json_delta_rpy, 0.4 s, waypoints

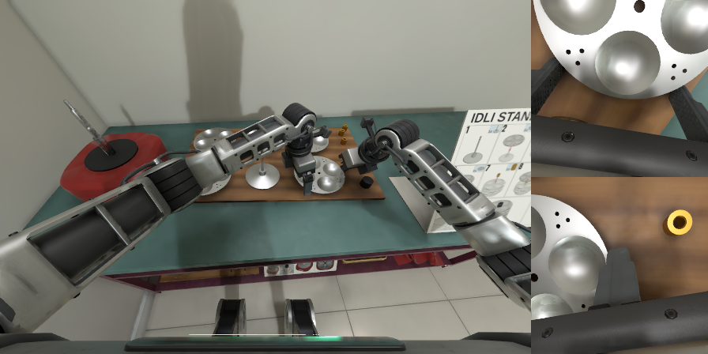R 513 -260 28, 41 10 -91, 25 -97 1, 0. L 476 -107 26, 5 -16 -99, -97 -26 0, 110. Base. Head 0 50. Camera 117 0 452, 64 0 -77, 0 -100 0

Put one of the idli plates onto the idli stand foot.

{"right": {"position": {"x": -1.5, "y": 7.6, "z": 20.6}, "rotation": {"roll": 0.5, "pitch": 0.1, "yaw": 0.8}}, "left": {"position": {"x": 1.1, "y": -1.1, "z": 21.4}, "rotation": {"roll": -0.2, "pitch": 0.1, "yaw": 0.5}}, "base": {"forward": 0.2, "left": 0.0, "turn_left": 0.0}}
